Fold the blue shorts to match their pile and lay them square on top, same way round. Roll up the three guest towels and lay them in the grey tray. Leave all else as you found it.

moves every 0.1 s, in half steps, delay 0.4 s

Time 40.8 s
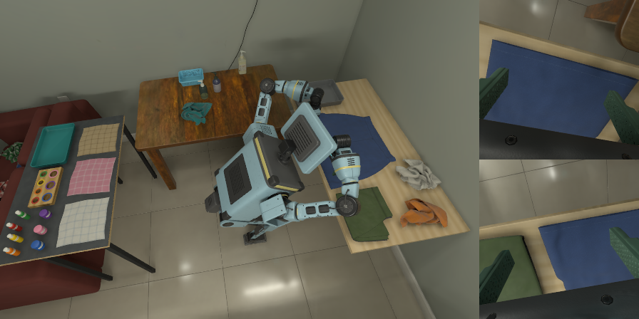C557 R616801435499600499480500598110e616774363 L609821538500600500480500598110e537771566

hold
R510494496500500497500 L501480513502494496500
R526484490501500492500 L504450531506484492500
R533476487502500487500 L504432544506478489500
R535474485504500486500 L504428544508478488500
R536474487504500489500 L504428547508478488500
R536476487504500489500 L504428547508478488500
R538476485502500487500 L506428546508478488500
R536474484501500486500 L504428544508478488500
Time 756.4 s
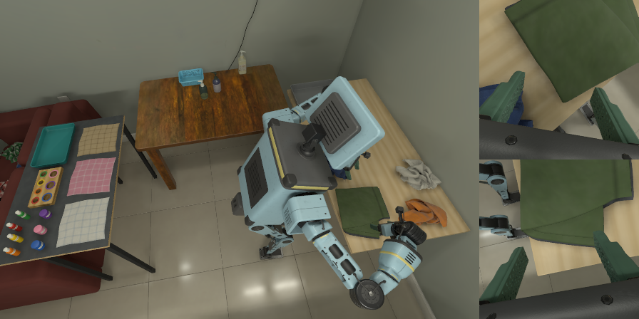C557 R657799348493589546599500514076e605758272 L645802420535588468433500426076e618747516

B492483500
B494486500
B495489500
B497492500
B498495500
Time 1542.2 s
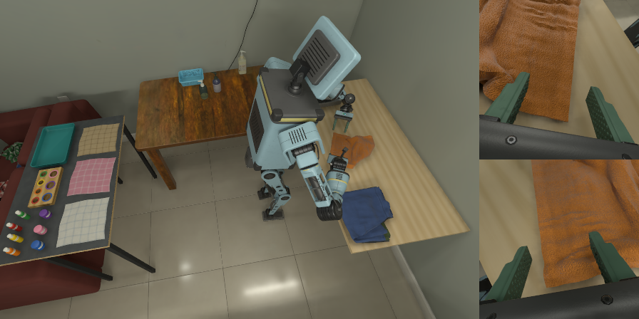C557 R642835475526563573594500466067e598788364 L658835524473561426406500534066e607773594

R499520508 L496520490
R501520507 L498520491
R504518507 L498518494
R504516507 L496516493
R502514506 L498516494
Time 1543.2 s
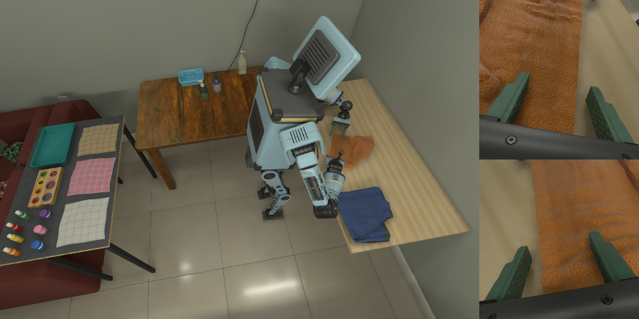C557 R641846479527561575594500466067e596794369 L656845518473562426406500534066e607779589

hold
hold
R500504500 L500502500
R500506500
R500506500 L500504500
R500506500
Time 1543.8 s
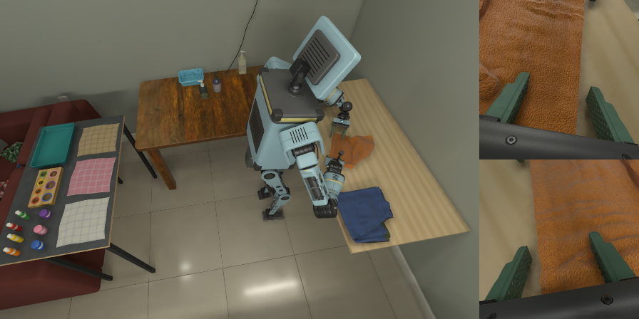C557 R641847479527561574594500466067e596795369 L656846518473562426406500534066e608778589

R500508500
R500506500499500501494 L500504500500500500495
hold
R499506501500500503500
hold
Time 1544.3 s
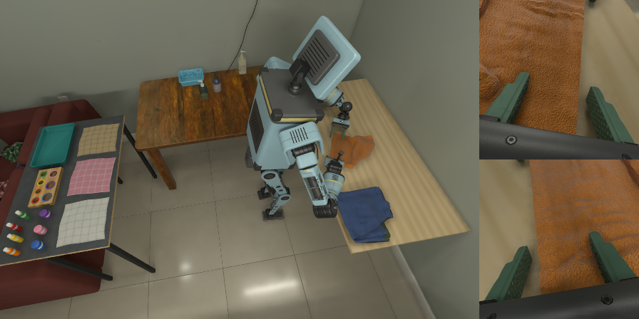C557 R641847479527561575594499466067e596795370 L656847518473562426406500534066e608779588

R499506501500500503494 L500504500500500500494
hold
R497506500500500503494 L499504501501500501494
hold
R497506500500500503494 L499502501501500501494
hold
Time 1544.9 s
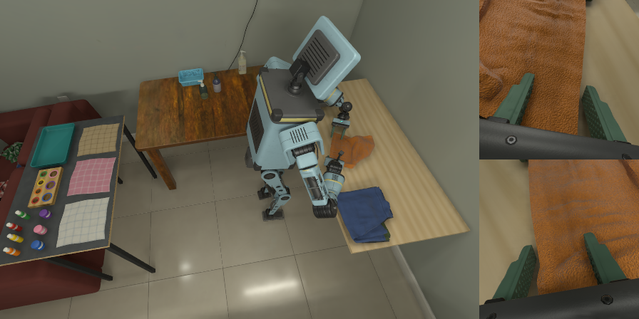C557 R642847479528561575594499466055e596795370 L656847518474561426406501534055e608779588

R497506500497500503494 L499504501501500501495
hold
R497506500500500503495 L499504501501500501494
hold
R497506500499500501494 L499504501503500500494
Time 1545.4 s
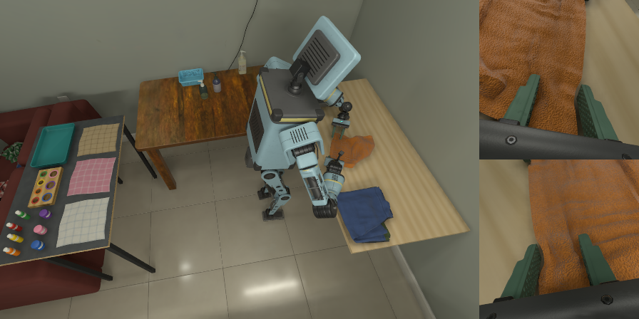C557 R642847479528560575594499466044e596795370 L656847518474561425406501534044e608779588

hold
R497508500498500504494 L499504501501502501495
hold
R500506500499500501493 L499504501500500500493
hold
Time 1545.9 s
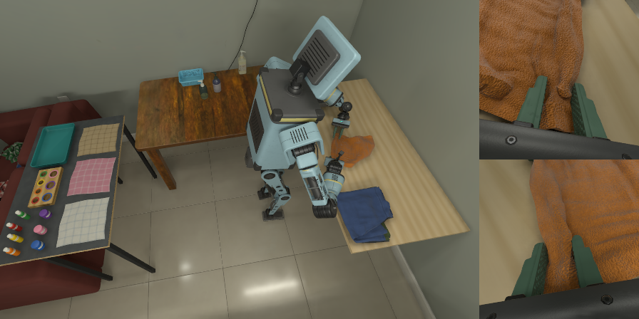C557 R642847479528560575594499466029e596795370 L656847518474561426406501534028e608779588

R497506500499500501491 L500504500503500500491
R497506500500500503491 L500504500503500500491
L499504499501500501494
L500504500500500500494
hold
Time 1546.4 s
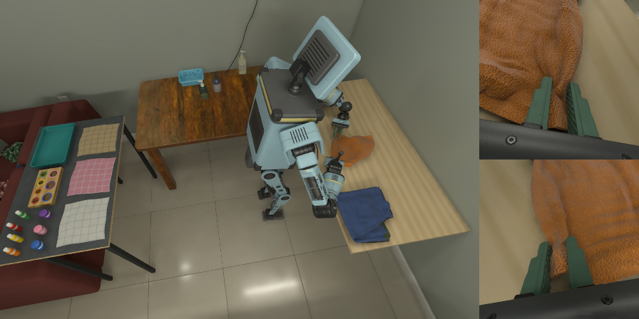C557 R642847479528561575594499465018e596795370 L656847518474561425406501534018e607779588

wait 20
R499508499
hold
hold
hold
R499506499
hold
hold
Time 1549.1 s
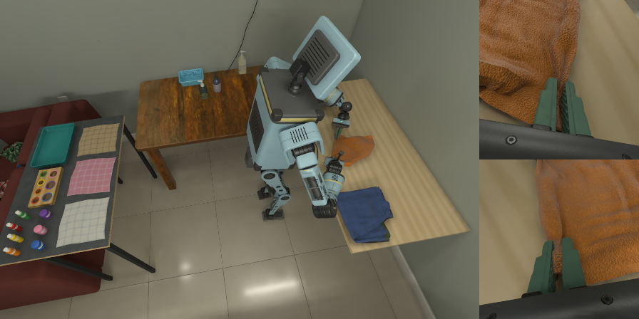C557 R641847479528560575594500465008e596795370 L656847518474561426406501534007e608779588

hold
hold
hold
hold
R499508499
hold
hold
hold
R497506500
hold
hold
hold
hold
hold
R499508499
hold
R499506499
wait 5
R500496500499498501500 L499494501
R500484500499496501500 L499482501501498501500
R503476500 L499474501499496501500
R503472500500498500500 L499472501
R503470500500496500500 L499472501499498501500
R504468502500496500500 L501470501499498501500
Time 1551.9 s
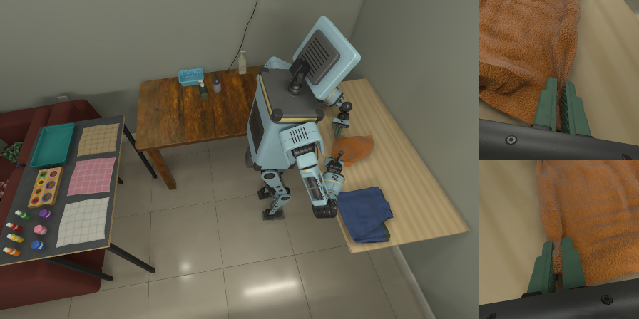C557 R641847479527561575594500466008e596795369 L655846518473561426406500534007e607779589

R504468502503496500500 L500470503499496501500
R504468502503496500500 L500468503497496500500
R504468502503496500500 L499466501496496501500
R505464503503494500500 L499466501496494501500
R507462502504492499500 L498464504496494501500
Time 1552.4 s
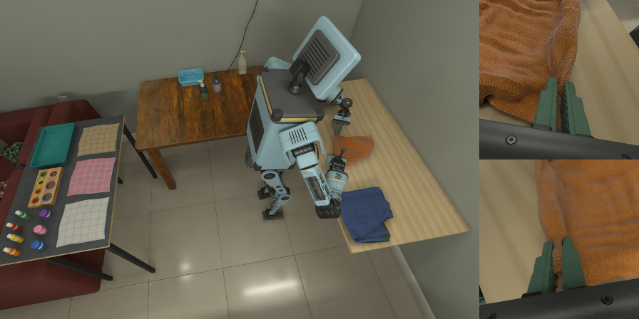C557 R642839480525561575595500469008e599791368 L655838518475560424405500532007e606775593

R507462502507492499500e520472490 L500462506494494502500
R508462503507492499500e519472491 L501462504491492502500
R511460504507492499500e519474494 L500460503491492502500
R511458504507492499500e519476494 L500458506493492501500
R510458505507492499500e519476494 L500458506493492501500
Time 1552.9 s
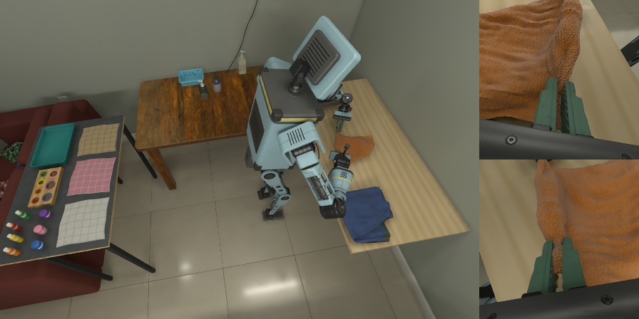C557 R644829480521558579597500474008e603786366 L655829519478558421404500527007e604772599

R511456504507492499500 L500458506491492502500
R514454504509492498500 L500456506491490502500
R514456504509492498500 L500456506491490502500
R512456505507490499495 L501454507493492501500
R512454505507490499500 L501452507493492501500
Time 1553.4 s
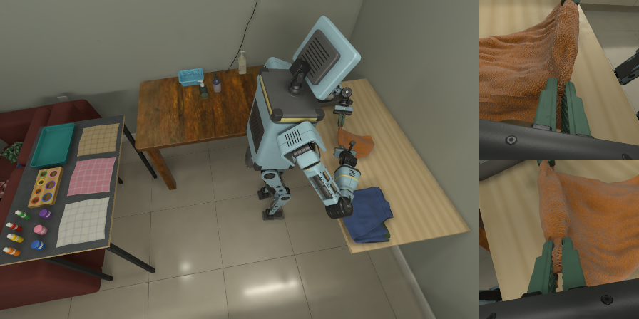C557 R647818481516552584598501481008e608779364 L655817521483552416402500520007e600769604

R514452504510492499500 L500454506491490502500e485482519
R514454504510492499500 L501454504490490501500
R514454504507492499500 L501452504490492501500
R512452505507492499500 L501454504491494502500
R514452504507492499500 L503452503492494499500
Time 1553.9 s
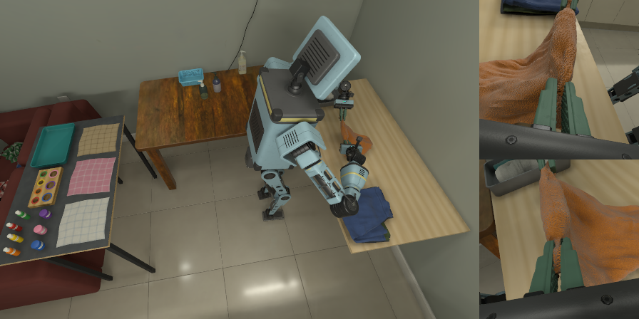C557 R651805482509546588599501489006e612774364 L655804522490546412401500512007e596765610

R514454504508492501500 L504452504492492499500
R515452505508494501500 L504452504493494501500
R515452505508494501500 L505452503493494501500
R515454502507492499500 L505452503492494499500
R514454504507492499500 L505454503492494499500
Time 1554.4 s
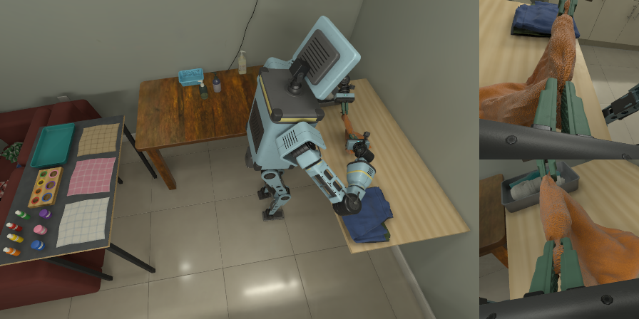C557 R654792483503539592600500496006e615772365 L656791524496538408400500504007e592762614

R514454504507494502500 L505454503492494499500
R512454505507494502500 L505454503492494499500e495482510
R514452504507494499500 L505454503493492501500e495482510
R511456504507494499500 L507454502493492501500e495488507
R511454504508494501500 L507454502493494498500
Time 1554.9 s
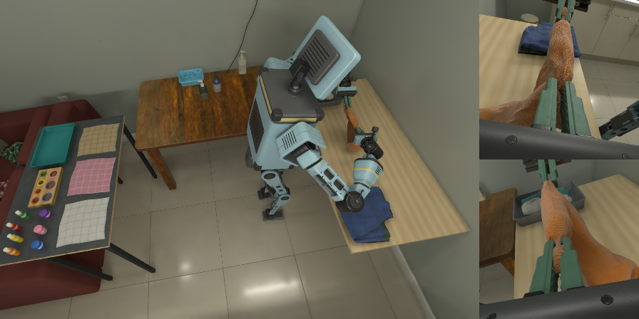C557 R659779484497532595600500503006e618772368 L657778525501531405400500498007e590759616

R510456502507494502500 L505456503493496498500
R510458502506496500500 L504458502494496500500
R508458503506498500500 L504458502494496500500
R507458502506496500500 L504456502494496500500
R507458502506496500500 L504458502494498500500
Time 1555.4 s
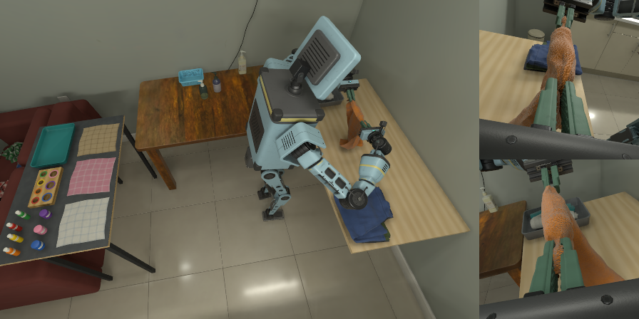C557 R662766485492525597600501508006e623771371 L658765525507525403400500492007e588755618

R507462502506498500500 L503460500494498500500
R507462502e512484505 L503462500494498500500
R507462502503498500500e512482505 L504462502494498500500
R505464503506498500500 L504464502496498498500
R505466503506498500500 L503466500496498498500
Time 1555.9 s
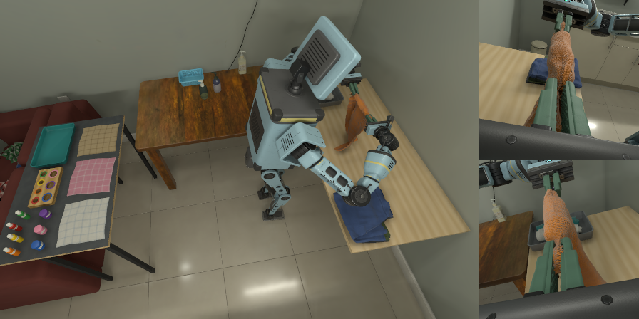C557 R665754486489520597599501511006e626769374 L660753526510520402401500490007e588752619

R506466500504498502500 L503466500494498500500
R503466500503498500500 L503466500
R504470502503498500500 L503470500497498500500
R504470502504498502500 L501472501497496500500
R503474500504498502500 L501472501496498498500
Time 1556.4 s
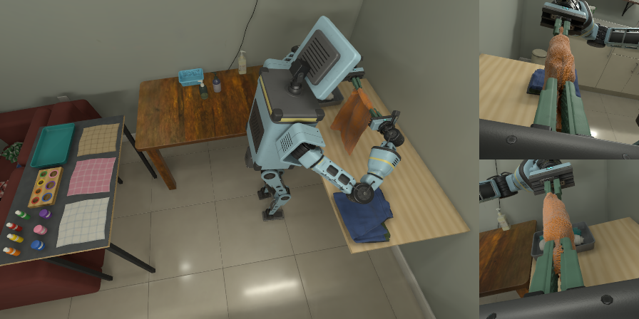C557 R667744486487516598599501513006e630765376 L660743526512515402401500488007e589750619

R503476500504498499500 L503474500496498498500e503486500
R501484501 L503486500
L501496501
hold
hold
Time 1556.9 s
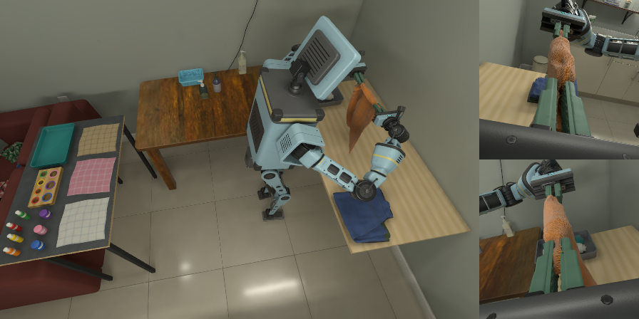C557 R668736487486512598599501514006e632763378 L661735526514512402401500486007e590748619

hold
hold
hold
hold
hold
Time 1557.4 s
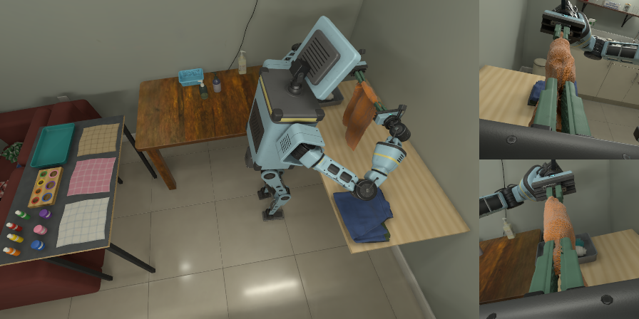C557 R668734487486511598599501514006e633762379 L661733526514511402401500486007e590746619

hold
hold
hold
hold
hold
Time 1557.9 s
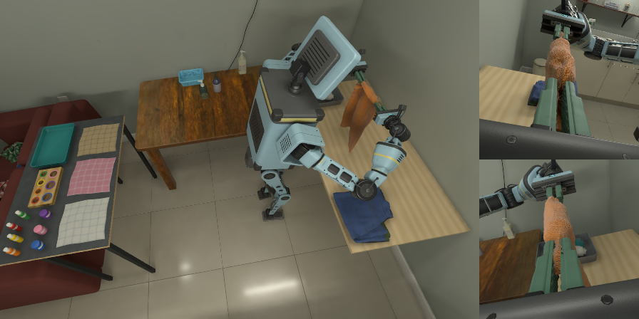C557 R668734487486511598599501514006e633762379 L661733526514511402401500486007e590746619

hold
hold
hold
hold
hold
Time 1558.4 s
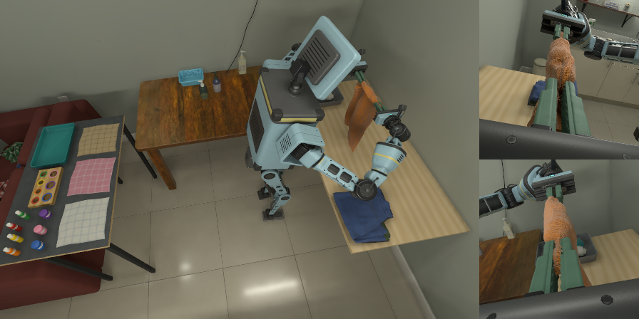C557 R668734487486511598599501514006e633762379 L661733526514511402401500486007e590746619

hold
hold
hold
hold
R501500499499500508500 L500500500498500507500
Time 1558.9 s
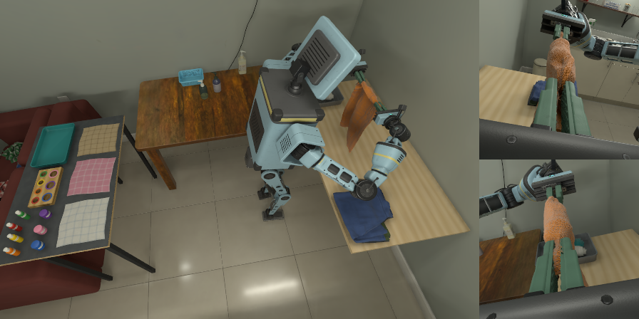C557 R668734487486511598599501514006e633762379 L661733526514511402401500486007e590746619

R501500499499500514500 L503498500495500515500
R501498499499500517500 L504498502495498518500
R501498499499500520500 L504500502496498520500
R503500497500502521500 L501500501496498520500
R503500497500502521500 L501500501494498521500
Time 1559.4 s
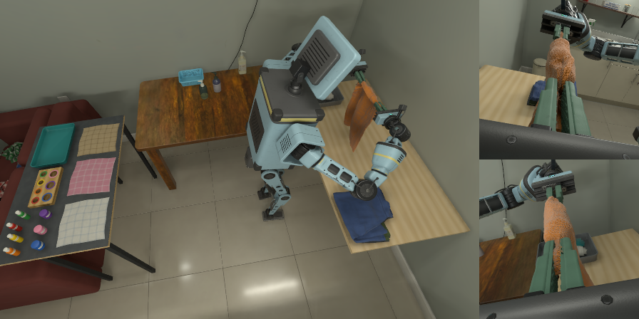C557 R668734487485511598599503514006e633762379 L661733526514511402401498486007e590746619

R503500497499502523500 L504500502493498522500
R504498499500502524500 L504500502494498524500
R504498499500502524500 L504500502494498524500
R504498499498502525500 L504498502494498524500
R503498497500502527500 L504498502493498525500
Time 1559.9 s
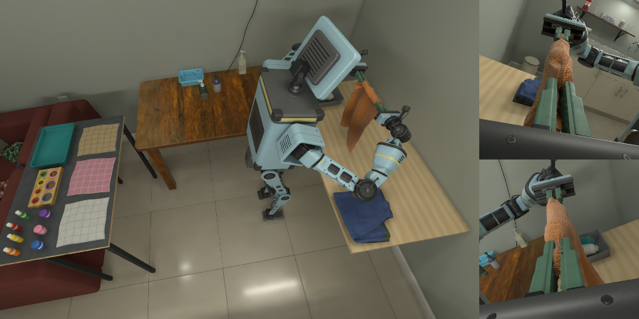C557 R669733486485509598597521513005e632762378 L662733527513509401403479485007e590746619

R503498497500502527500 L504500502493498528500
R504500499500502527500 L504500502493498528500
R504498499500502530500 L504498502493498528500
R504500499500502530500 L506500500493498528500
R503498500500502530500 L506500500493498528500
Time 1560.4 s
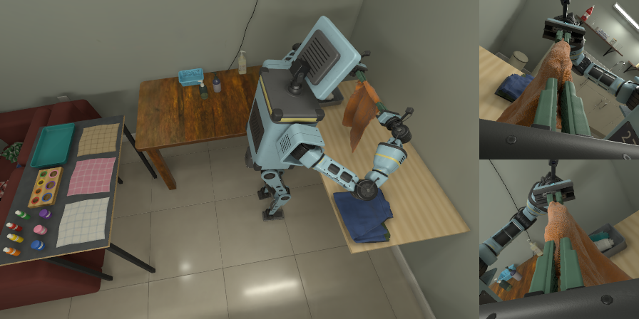C557 R670733486485506599589544511005e632761378 L663732527513506401411457486007e590746619

R504500502498502531500 L504500502494500529500
R504500502498502531500 L504500502494500529500
R504500499498500531500 L506500500494500532500e501488499
R504500499497500532500 L507500502494500532500
R506498500497500532500 L504498502495500531500
